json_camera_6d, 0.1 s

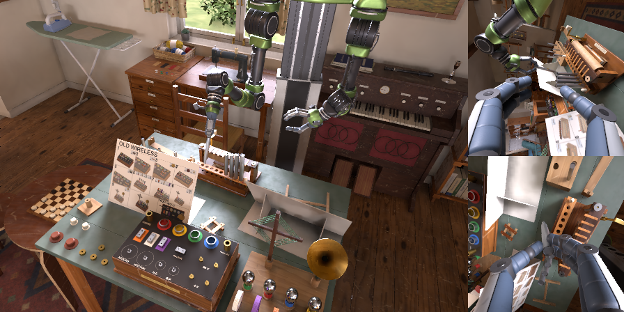R -110 -102 1390, -17 83 52, 3 -53 85, 7, tips 0 -12 145, 12 9 146, -12 14 147. L 245 -149 1407, -97 15 18, 24 72 65, 44, tips 0 31 145, 12 -31 147, -12 -30 147. Base. Camera 1133, 3 -77 -64
{"right": {"position": [-0.110, -0.102, 1.390], "rotation": [-0.984, -0.163, -0.067, 0.029, -0.527, 0.849], "gripper": 0.007, "thumb": [0.000, -0.012, 0.145], "index": [0.012, 0.009, 0.146], "middle": [-0.012, 0.014, 0.147]}, "left": {"position": [0.245, -0.149, 1.407], "rotation": [0.033, -0.678, 0.735, 0.236, 0.720, 0.653], "gripper": 0.044, "thumb": [0.000, 0.031, 0.145], "index": [0.012, -0.031, 0.147], "middle": [-0.012, -0.030, 0.147]}, "base": [0.000, 0.000, 0.000]}

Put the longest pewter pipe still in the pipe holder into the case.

{"right": {"position": [-0.064, -0.069, 1.417], "rotation": [-0.997, -0.077, -0.012, 0.041, -0.644, 0.764], "gripper": 0.000, "thumb": [0.000, -0.005, 0.142], "index": [0.012, 0.005, 0.144], "middle": [-0.012, 0.005, 0.144]}, "left": {"position": [0.245, -0.149, 1.406], "rotation": [0.033, -0.678, 0.735, 0.237, 0.719, 0.653], "gripper": 0.044, "thumb": [0.000, 0.031, 0.145], "index": [0.012, -0.030, 0.146], "middle": [-0.012, -0.030, 0.147]}, "base": [0.000, 0.000, 0.000]}
